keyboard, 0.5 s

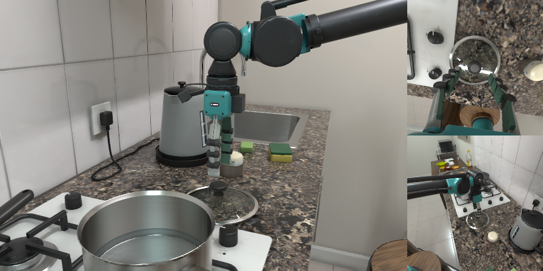R 38 269 686, 0 100 0, 37 0 93, 68. Camera 378, 0 29 96, 100 -1 0

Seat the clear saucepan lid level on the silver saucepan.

> f39
